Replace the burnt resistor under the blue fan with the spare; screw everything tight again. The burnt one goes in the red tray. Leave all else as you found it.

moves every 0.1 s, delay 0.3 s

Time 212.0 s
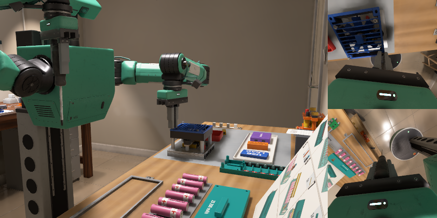C509 R436506428500600500429500570029e359477383 L507555488500600500441500420008e539512575

L499497502500500500500
hold
L500497501
hold
hold
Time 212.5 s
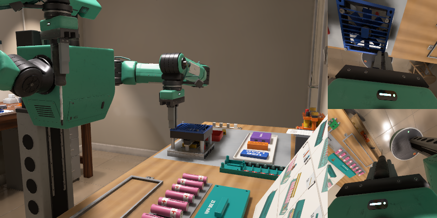C509 R436506428500600500429500570029e359477383 L507555489500600500458500409008e539513575

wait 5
L499498501
L499499501500500500510
L499499502500500500509
hold
L500500501
L500500501500504500500
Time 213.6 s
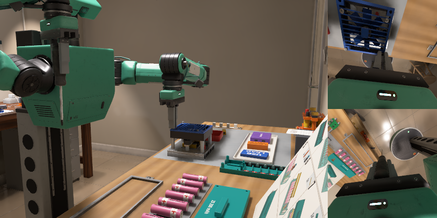C509 R436506428500600500429500570029e359477383 L507555488500600500458500409018e539513575

L500500501500522500500
L499499502499542500500e500499501
L499499502499551500500
L500499502500553499500
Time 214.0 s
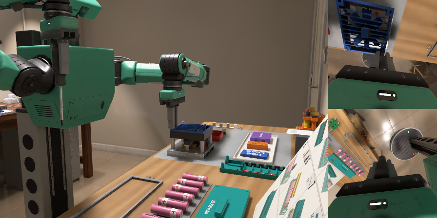C509 R436506428500600500429500570029e359477383 L507555488500600500456500410017e539513575

L500500501500553499500
L499499501500553500500
L499499501500553500500e500498499
L500499501500549500500
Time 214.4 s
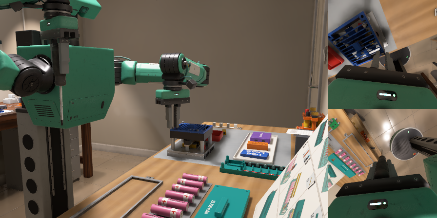C509 R436506428500600500429500570029e359477383 L507555489500600500405500469017e539513575

L500499501500530500500
L499499501500511500484
hold
hold
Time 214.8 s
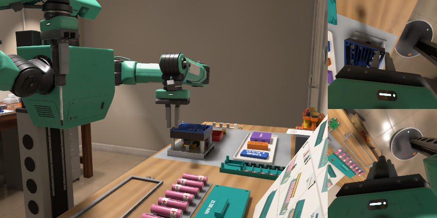C509 R436506428500600500429500570029e359477383 L507555488500600500407500536017e539513575

hold
L499499502499496500500
L499499502500478500500
L499499502500459500500
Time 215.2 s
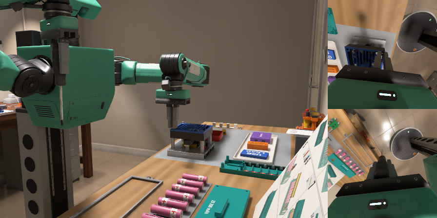C509 R436506428500600500429500570029e359477383 L507555488500600500411500545008e539513575

L499499502500451500500e500500500
L499499502500449500500
L499499502500449500500
L499499502500449500500e500498499
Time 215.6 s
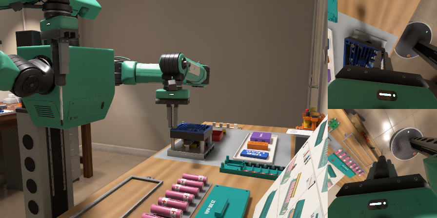C509 R436506428500600500429500570029e359477383 L507555488500600500400500505008e539513575

L499498502500446501500
L500497501500448501500
L500497501500467500500
L499499501500487500500
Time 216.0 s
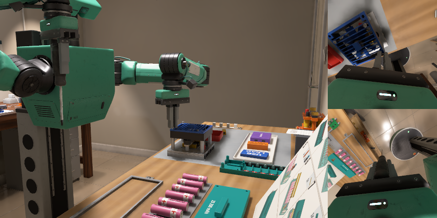C509 R436506428500600500429500570029e359477383 L507555488500600500419500441008e539512575

L499499502
hold
L500499501
hold
